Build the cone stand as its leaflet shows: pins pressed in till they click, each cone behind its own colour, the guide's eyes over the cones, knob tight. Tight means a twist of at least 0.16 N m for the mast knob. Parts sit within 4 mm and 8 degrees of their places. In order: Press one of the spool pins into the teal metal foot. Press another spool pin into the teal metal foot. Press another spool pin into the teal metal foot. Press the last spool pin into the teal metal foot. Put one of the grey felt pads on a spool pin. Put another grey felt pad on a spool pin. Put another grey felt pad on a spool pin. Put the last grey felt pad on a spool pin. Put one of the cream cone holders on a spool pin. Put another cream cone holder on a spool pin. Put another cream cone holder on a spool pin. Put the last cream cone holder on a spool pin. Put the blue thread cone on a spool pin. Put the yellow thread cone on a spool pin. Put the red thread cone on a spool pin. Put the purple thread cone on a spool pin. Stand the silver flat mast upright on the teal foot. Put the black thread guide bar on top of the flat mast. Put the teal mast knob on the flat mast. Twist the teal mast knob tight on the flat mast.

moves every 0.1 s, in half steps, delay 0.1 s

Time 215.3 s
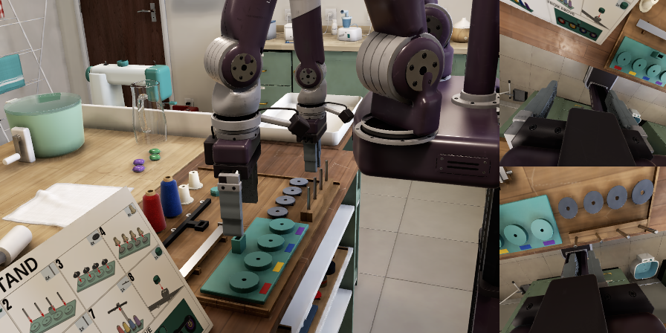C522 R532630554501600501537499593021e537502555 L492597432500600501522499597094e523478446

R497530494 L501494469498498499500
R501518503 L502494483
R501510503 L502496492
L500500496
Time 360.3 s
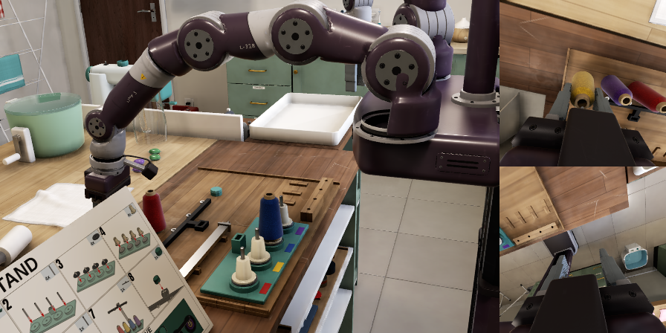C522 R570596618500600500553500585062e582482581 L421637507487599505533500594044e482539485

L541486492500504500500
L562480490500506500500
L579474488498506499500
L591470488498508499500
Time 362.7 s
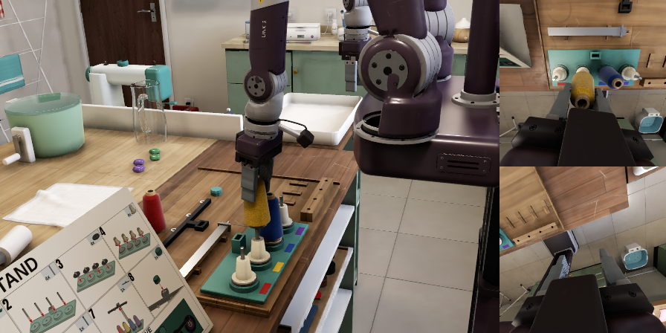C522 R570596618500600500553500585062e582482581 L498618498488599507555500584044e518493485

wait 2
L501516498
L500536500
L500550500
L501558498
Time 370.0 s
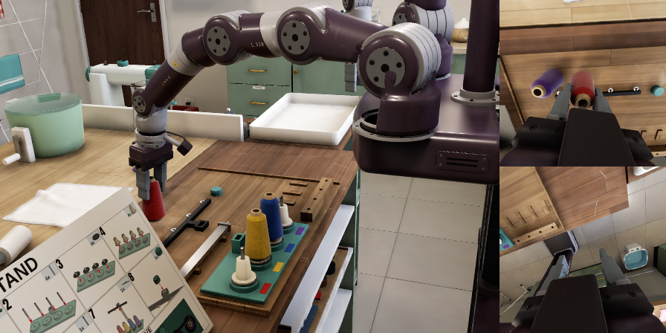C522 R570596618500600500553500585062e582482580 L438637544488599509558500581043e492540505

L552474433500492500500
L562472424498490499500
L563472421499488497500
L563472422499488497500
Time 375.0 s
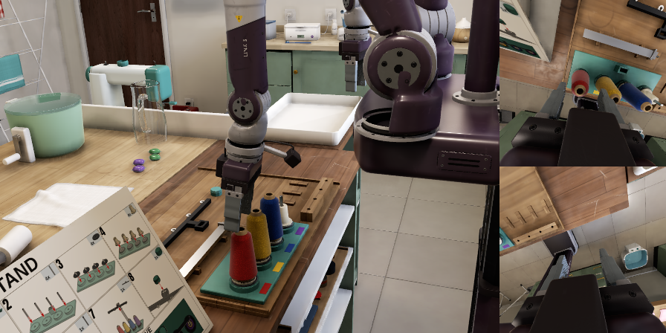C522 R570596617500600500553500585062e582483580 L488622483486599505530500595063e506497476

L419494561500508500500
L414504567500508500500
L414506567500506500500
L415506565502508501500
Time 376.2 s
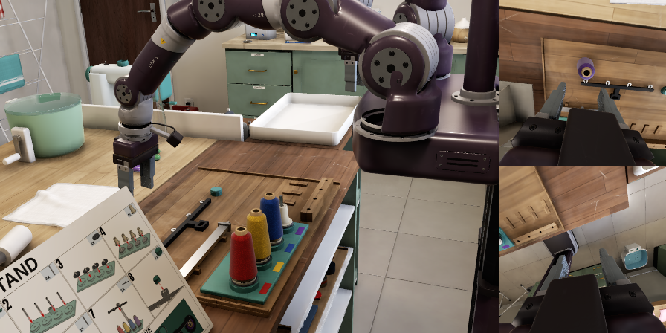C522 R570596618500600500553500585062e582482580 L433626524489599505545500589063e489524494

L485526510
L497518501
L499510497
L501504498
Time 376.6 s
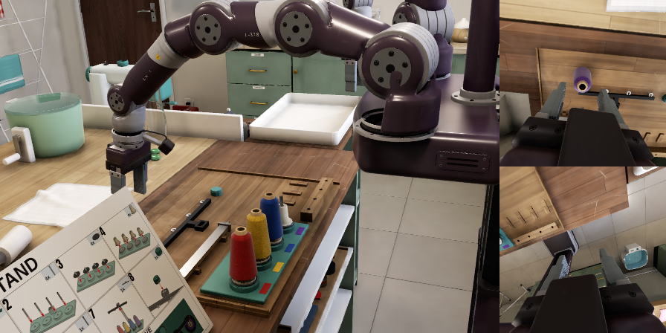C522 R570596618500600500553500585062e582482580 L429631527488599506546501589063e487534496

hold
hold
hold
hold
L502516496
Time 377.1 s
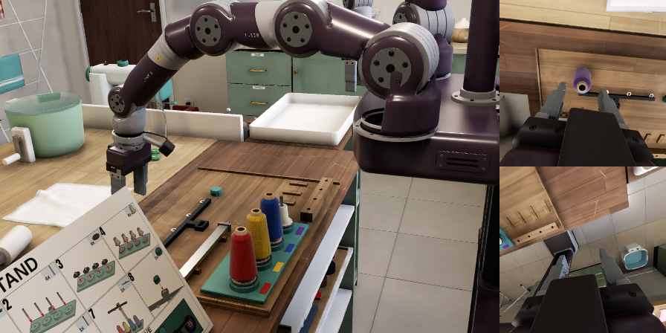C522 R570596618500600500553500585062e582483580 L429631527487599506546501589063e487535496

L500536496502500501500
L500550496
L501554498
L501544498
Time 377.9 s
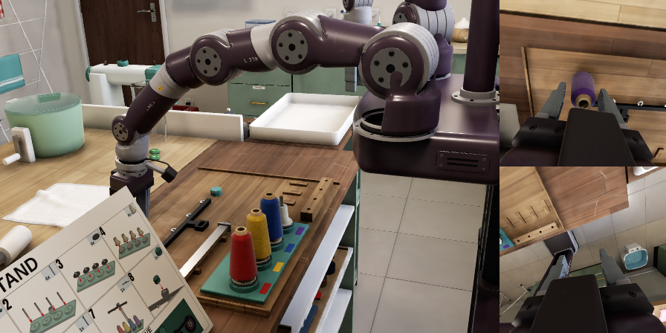C522 R570596618500600500553500585062e582482580 L429646526487599506546500589063e486548496

L501498498500502500460
L501498498500502500460
L502498496500500500460
L502498496500500500490
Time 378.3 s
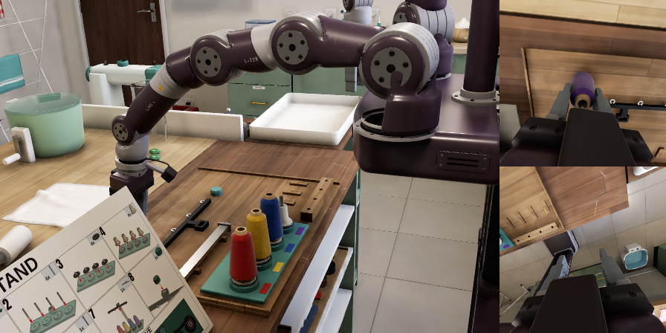C522 R570596618500600500553500585062e582482580 L429646526487599507547500588044e486548496

L502496496500500500490
L502480496500500500490
L501462498
L503458499
L504462497
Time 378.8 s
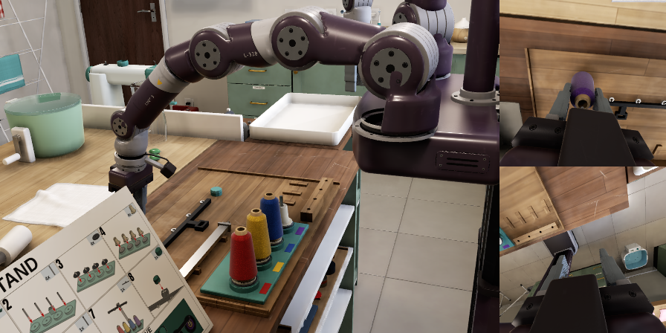C522 R570596618500600500553500585062e582482580 L429642526487599507547500588044e486544496

L501476498
L501492498
hold
hold
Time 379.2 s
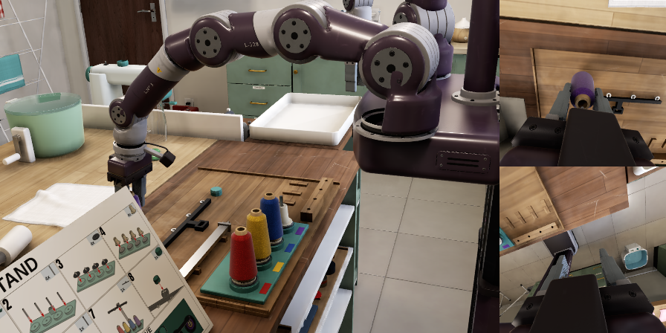C522 R570596618500600500553500585062e582483580 L429637526488599506547500588044e486540496

L521492500502502501500
L545486501502508501500
L569478503500512500500
L587472504498516499500
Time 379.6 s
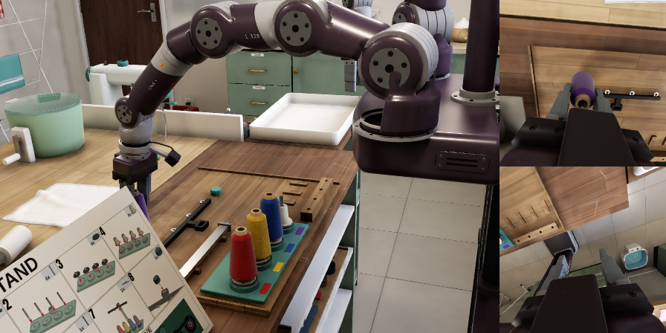C522 R570596618500600500553500585062e582482580 L433636527487599508549500587044e488534497

L599470506498518499500
L605470507498520499500
L609468509498522499500
L609468509499520497500
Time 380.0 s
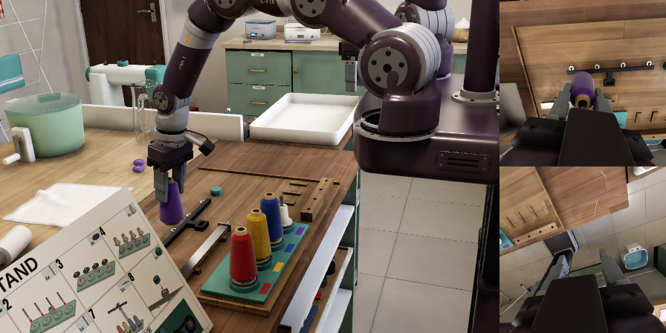C522 R570596618500600500553500585062e582483580 L454630529487599509561501580044e497518499

L608470506499520497500
L606470505499520497500
L607470508499522497500
L609470509499522497500
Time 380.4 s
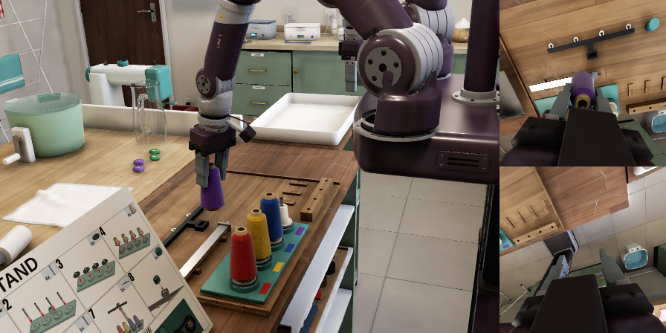C522 R570596618500600500553500585062e582483580 L477623532488599510572501569044e509505502

L609470509501520498500
L607470508501520498500
L599478506499520497500
L586486506500516496500
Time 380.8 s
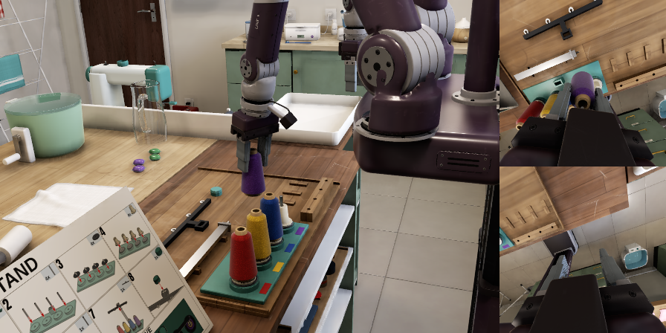C522 R570596618500600500553500585062e582483580 L500617534490599512582501557044e523496503

L554502504502510496500
L526514503501506498500
L509516500
L503510499
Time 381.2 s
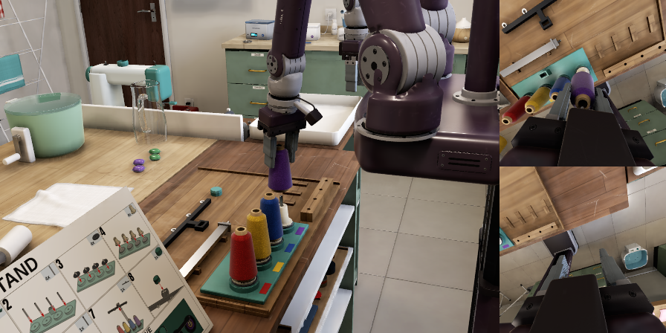C522 R570596618500600500553500585062e582483580 L513617536493599513587500550044e530495505

hold
hold
hold
hold
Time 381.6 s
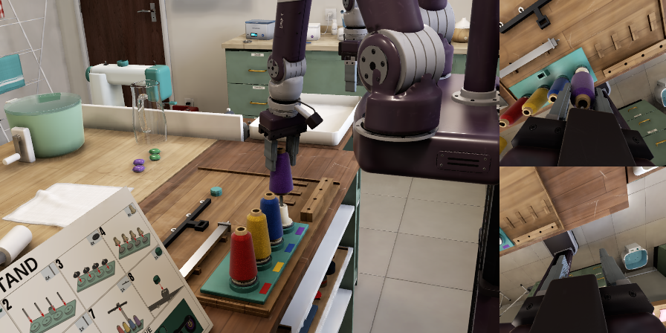C522 R570596618500600500553500585062e582483580 L513619536493599513587500550044e530496506

hold
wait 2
L499516497
L498536499
L498552499
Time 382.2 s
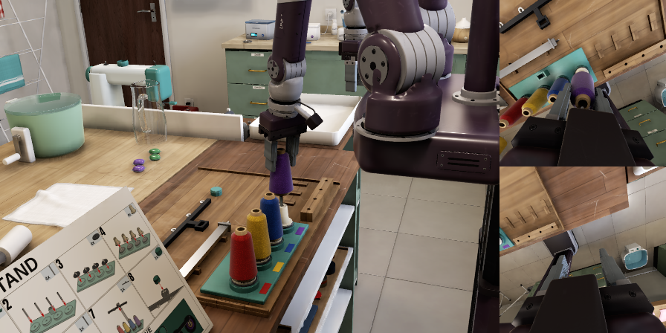C522 R570596618500600500553500585062e582483580 L513620536493599513587500550044e529497507

Re501500498 L498558499e480548537
L501554498e481544535
Re499496506 L502542496e494522515
Re500496504 L502532496e492530514
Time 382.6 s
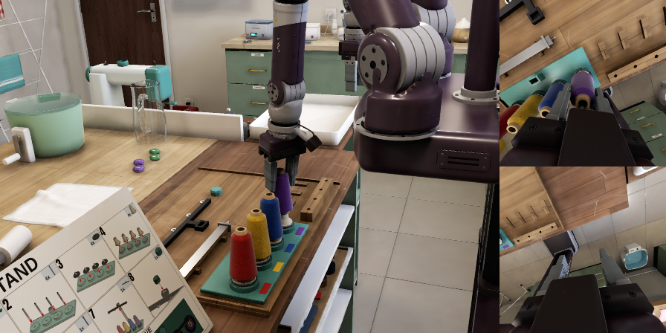C522 R570596618500600500553500585062e582483580 L513633536493599512587500550044e525507514

L501522498
L502510496500500500500
hold
hold
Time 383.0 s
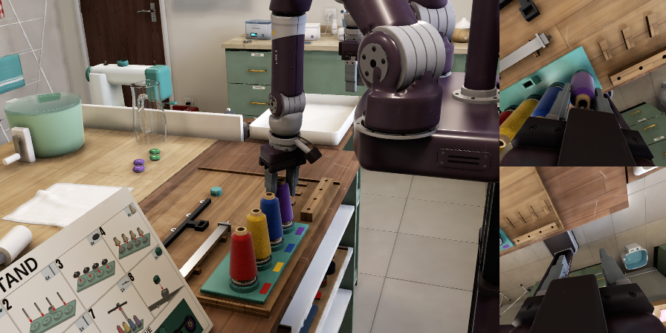C522 R570596618500600500553500585062e582482580 L513638536493599513587500550044e524512516

R487504482498506499478 L502502496500500500519
R471510466495510497500 L502498496
R455514448488516496500 L499482497
R445520434484522496500 L498460499
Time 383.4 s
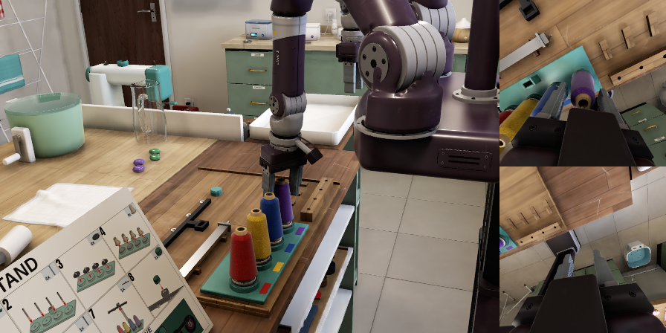C522 R567598614501600498556501583040e580483580 L513638536493599513587500549063e524512516

R435524424482524495500 L502446496e517456473
R430524419481526494500e448520504 L503438495e522452460
R429524416480526496500e445520504 L500436475498496499500
R426526414479528498500e443524501 L493440453496490498500
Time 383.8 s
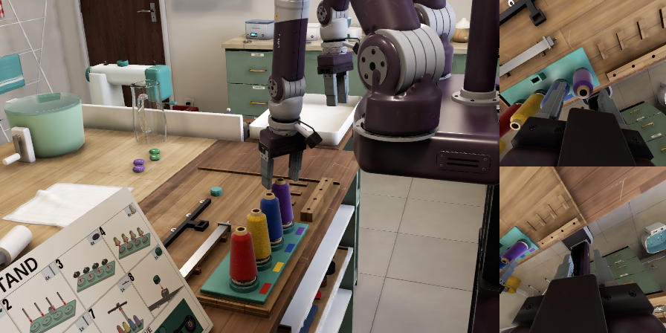C522 R553603599505599485570508571040e570486580 L513627536492599513587500550063e527503510

R427526417480528496500e444526499 L486456424496484498500
R427524417480526496500 L480468403496480498500e490464435
R425524416480528498500 L478474393495476497500
R425524416480528498500 L480476389495476497500
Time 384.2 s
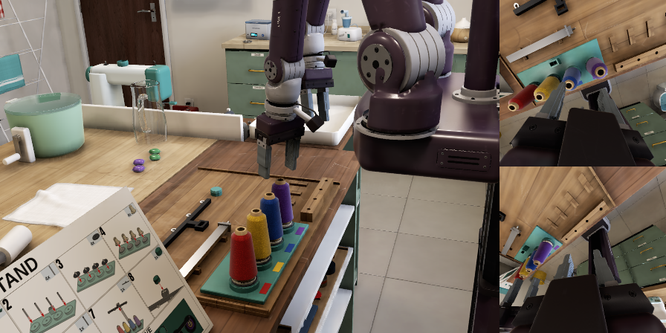C522 R537609581505595470584513553040e557492579 L510617521492599511581500559063e527492498

R427524417479528498500 L480478389495476497500
R426524419479528498500 L478480390495478497500
R423524420480528496500 L478478390495478497500
R424524418480528496500 L479476388496476495500
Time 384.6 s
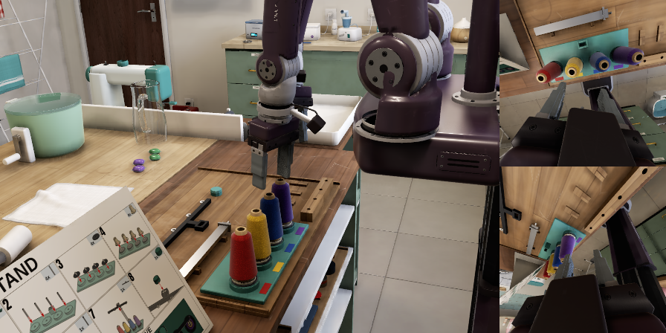C522 R521615563501590456593515533040e545501575 L506612498492600506569501572063e524487484

R426522419480528498500 L479476388496476495500
R427522422480528498500 L479478388495476497500
R424524422479528498500 L481480388495476497500
R422524421479530498500 L482480390496476495500
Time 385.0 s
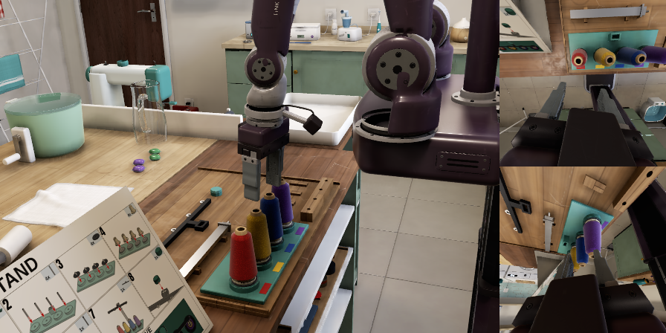C522 R504621545495582444598514511040e534511569 L501607475494600503555501583063e524482468

R424522422480530498500 L483478393496476495500
R424524422481528497500 L484476391496476495500
R425524425480528496500 L483478393496478495500
R425524425479528498500 L481478396497478496500
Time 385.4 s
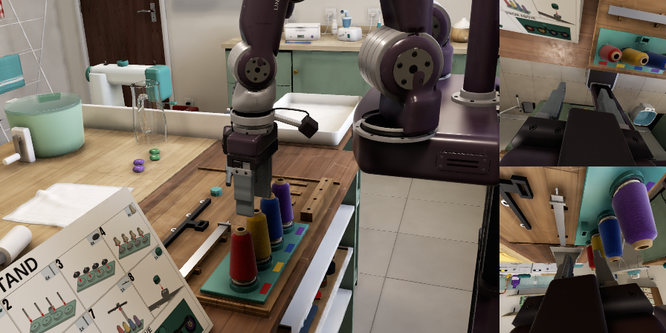C522 R487626527486574434599509489040e525522560 L496602452497600502540500592063e525480455

R425528425480528498500 L484480407496478498500
R428536431481528497500 L489482419496482498500
R447548451486522497500 L491486441496488498500
R470556472491514500500 L496490466496492498500
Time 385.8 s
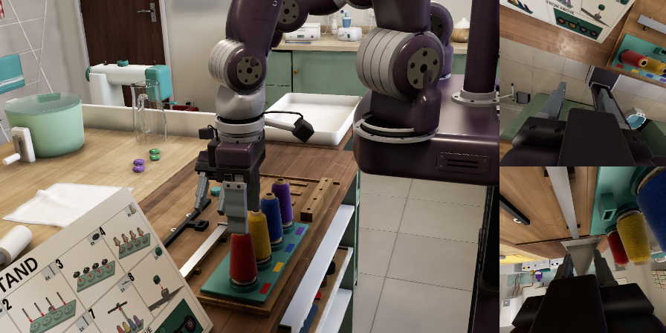C522 R471633510475565428595501469040e519537551 L493598431499600501525499597063e526480445

R486548488 L499492481498494499500
R498534499498504504500 L501496489
R502520501
R502510501
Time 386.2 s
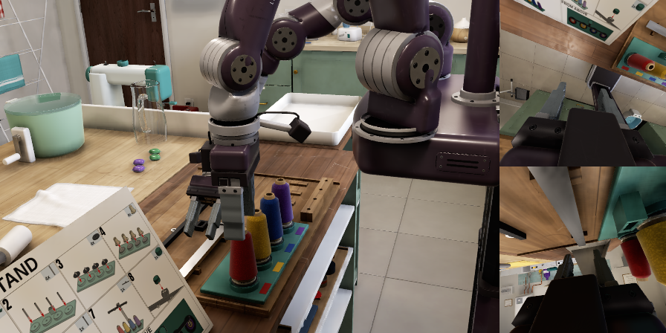C522 R466644506472562427593499463040e518549549 L492597425500600501521499598063e526480443

hold
hold
hold
hold
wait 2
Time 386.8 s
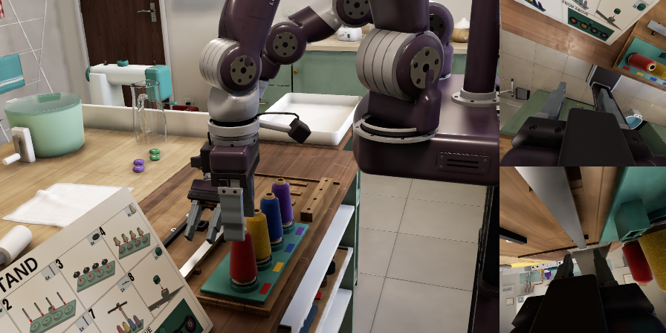C522 R466645506471562427593500463040e518551549 L492597425500600500521500598063e525480443

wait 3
R503498504 L504498505
hold
R503498504
hold
hold
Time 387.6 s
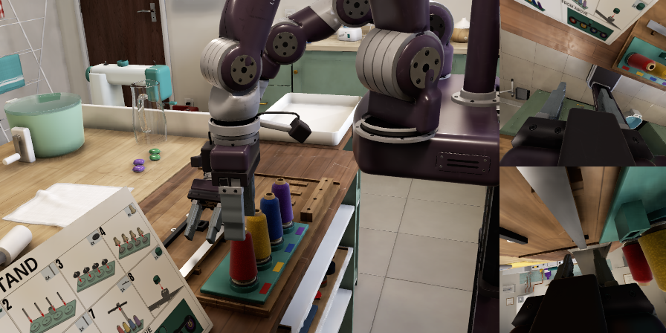C522 R466645507471562427593500463040e518551549 L492597426500600500521500598063e525480443

R502510501
R501524503
R503532504
R504532502
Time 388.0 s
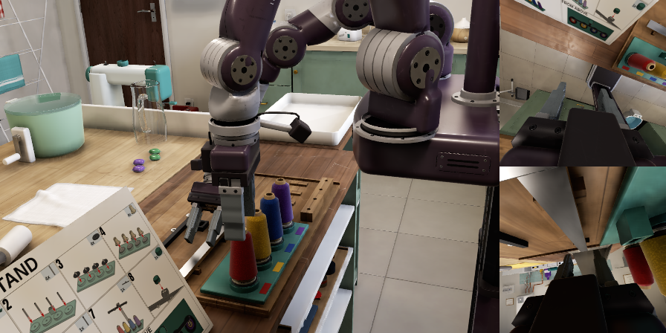C522 R466648507471562427593500463040e518554549 L492597426500600500521500598063e525480443

R504528502
R502520501
R502508501
hold
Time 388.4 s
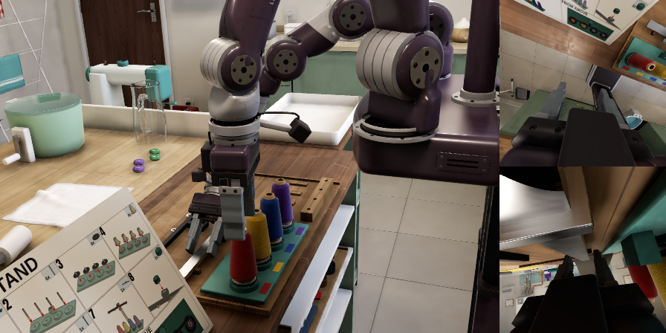C522 R466655507471562427593500463040e519561549 L492597426500600500521500598063e525480443

hold
R504498502500500500460
hold
hold
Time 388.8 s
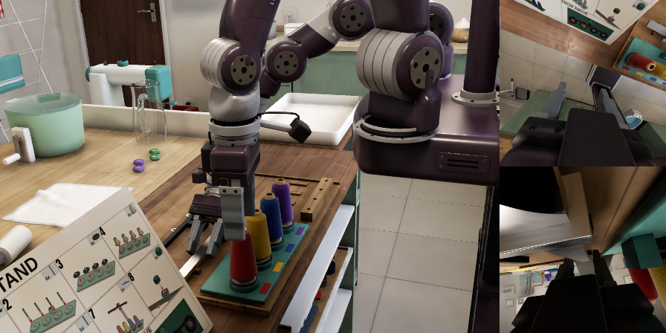C522 R466655507471562427593500463023e519561549 L492597426500600500521500598063e525480443

hold
R502488501
R502470501
R502460501
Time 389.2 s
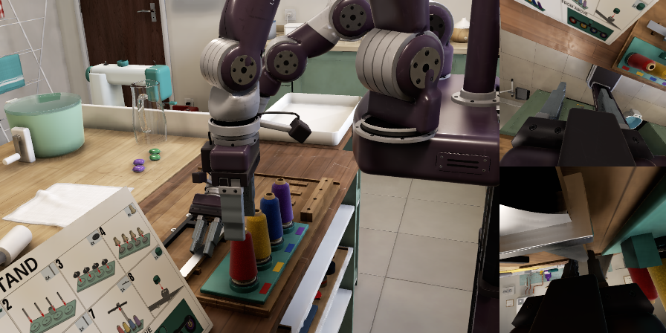C522 R466654507471562427593500463021e519560549 L492597426500600500521500598063e525480443

R502458501
R503468499
hold
R502496501
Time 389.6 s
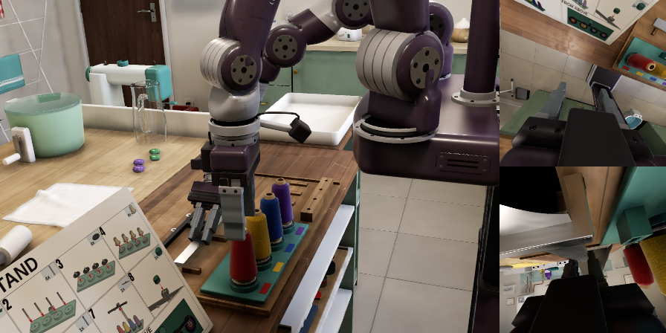C522 R466647507471562427593500462021e518552549 L492597426500600500521500598063e525480443

hold
hold
R502476501
R504454502502500501500
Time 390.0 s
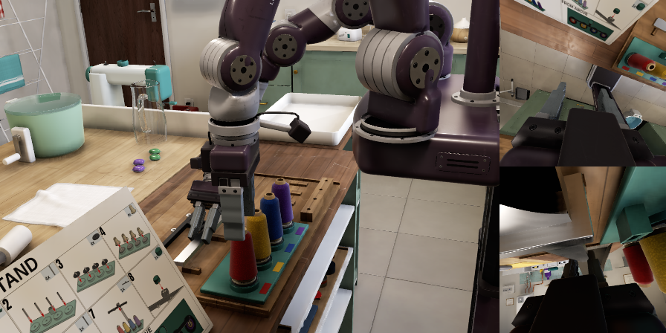C522 R466646507471562427593500463021e518552549 L492597426500600500521500598063e525480443

R507436504506496501500
R511430506511490501500
R516442509518482501500
R522464514522476501500
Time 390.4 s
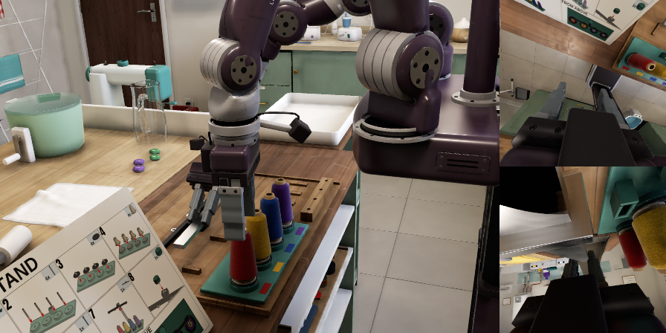C522 R467634508472565429594502465021e519539549 L492597426500600500521500598063e525480443

R521478516525474500500
R521486516527474501500
R524490515527474501500
R524490518527474501500
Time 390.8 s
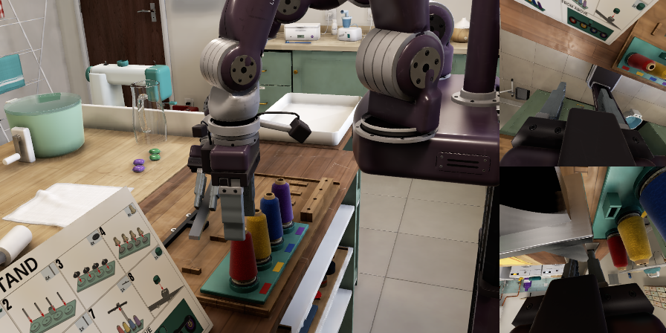C522 R471629511484577438598508484021e520528548 L492597426500600500521500598063e525480443

R522492519526474503500
R523494517528474504500
R523496517528476504500
R521494516528476504500
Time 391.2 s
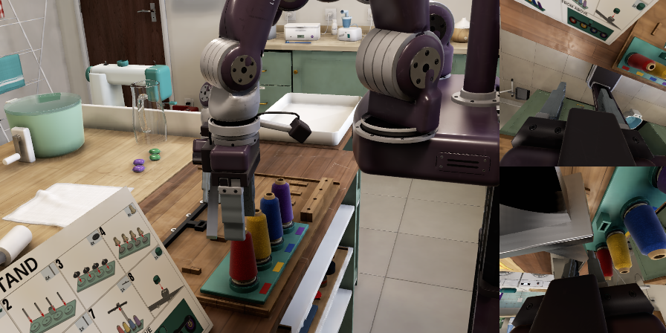C522 R476628515492588452599511505021e521522545 L492597426500600500521500598063e525480443

R522494514527476505500
R520494513527476505500
R519492510527474508500
R518492510527474510500
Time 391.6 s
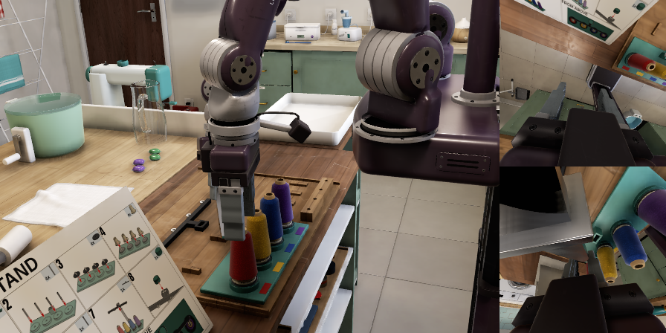C522 R480627518496595470596512525021e522517540 L492597426500600500521500598063e525480443

R519492508527476510500
R519494506527476510500
R516492504526476512500
R516492504525476513500
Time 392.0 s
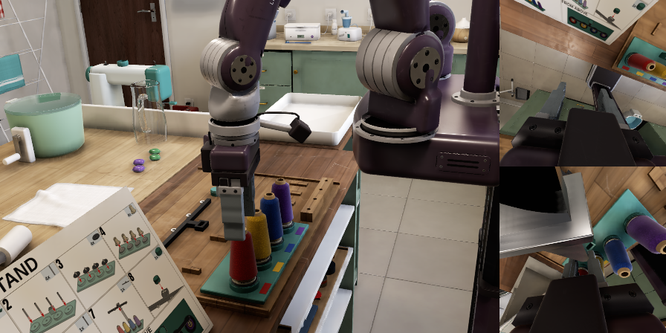C522 R483626519492599488589512545021e525512534 L492597426500600500521500598063e525480443

R515490501525476516500
R515490497524476515500
R515490494523476517500
R515490494522476519500
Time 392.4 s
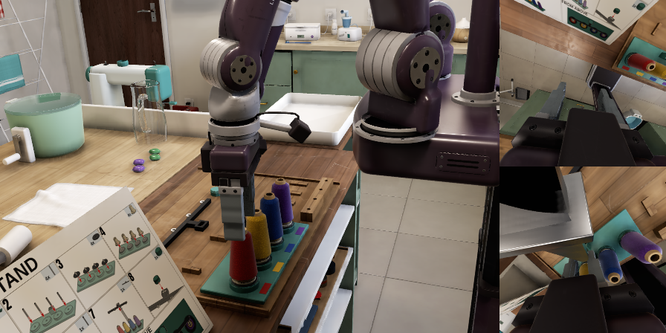C522 R486625520482598503577512562021e529509528 L492597426500600500521500598063e525480443

R515490494522476519500
R513490493520476518500
R513488493520478518500
R513488493522478519500
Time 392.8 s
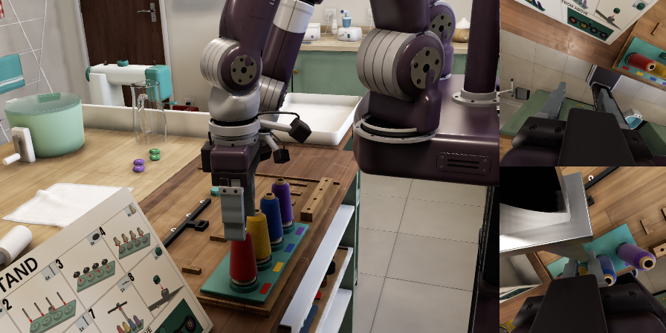C522 R489624518468594514563510577021e539510524 L492597426500600500521500598063e525480443

R513490493522476519500
R514492492520476518500e533512486
R512494491518478517500
R511496492516482513500
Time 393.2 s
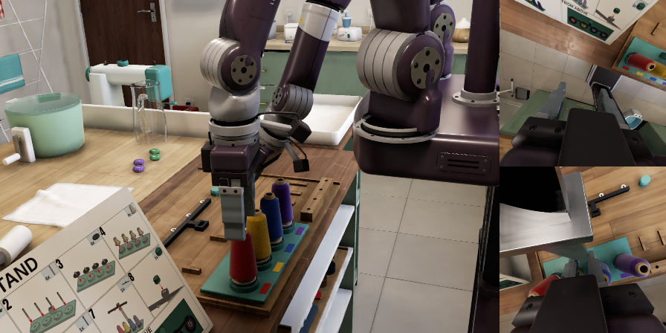C522 R491622516452585521547505588021e549513521 L492597426500600500521500598063e525480443

R507500495510488510500
R505504498506492506500
R504506502504496502500
R502506501
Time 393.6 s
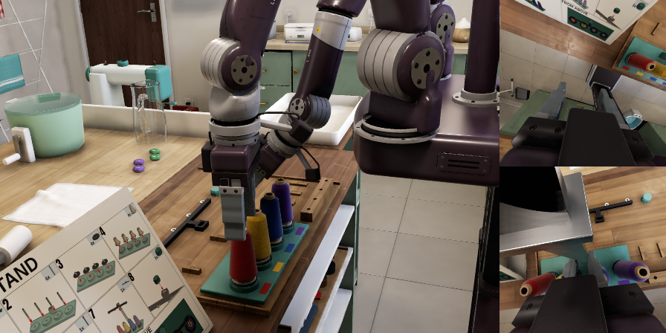C522 R493622515443579523538500593021e552516520 L492597426500600500521500598063e525480443

R504504502
hold
hold
R502498501
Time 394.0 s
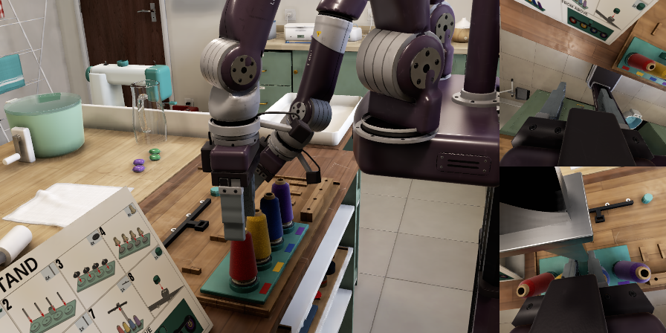C522 R493623515443579523537500593021e552517520 L492597426500600500521500598063e525480443

hold
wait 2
R496502495501500503500
R490508490
R488508489503500504500
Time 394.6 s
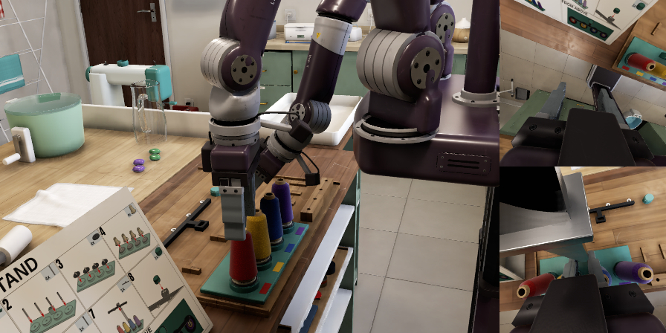C522 R492624514442578524537500593021e552518519 L492597426500600500521500598063e525480443

R489504492
R493502496
R496504503499500502500
R497504505
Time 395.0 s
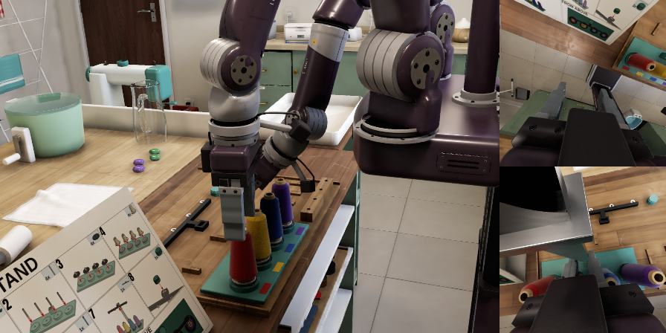C522 R489626512441577524538499593021e550521517 L492597426500600500521500598063e525480443

R498504504
R499504502
R500506500
R500508500
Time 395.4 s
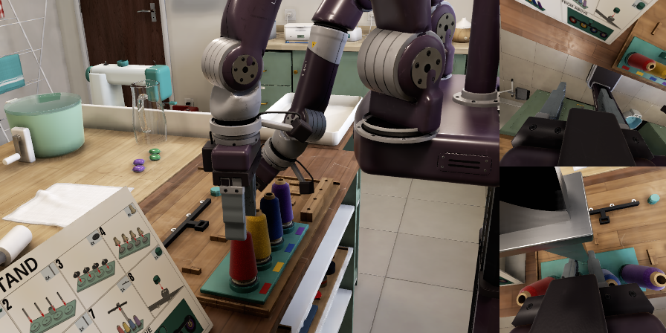C522 R489627512441577524538500593021e549522517 L492597426500600500521500598063e525480443

R502506501
hold
hold
R501498503
hold
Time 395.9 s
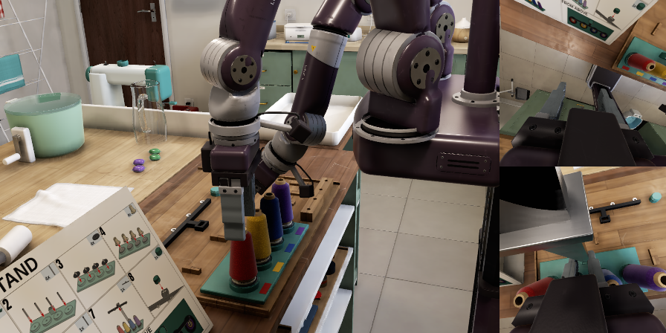C522 R489628512441577524538500593021e549523517 L492597426500600500521500598063e525480443

hold
R502498501
R502504501
R502514501
R502520501
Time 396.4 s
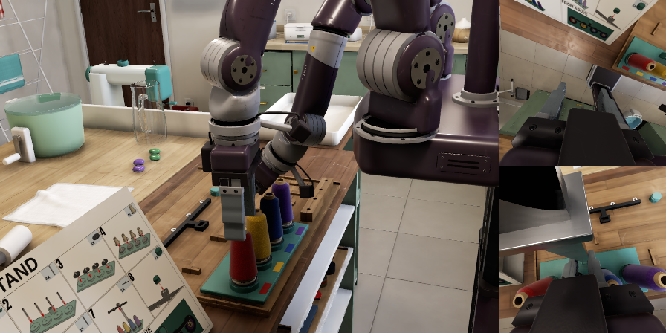C522 R489629512441577524538499593021e549524517 L492597426500600500521500598063e525480443

R501520503
R501518503
R501516503
R502510501
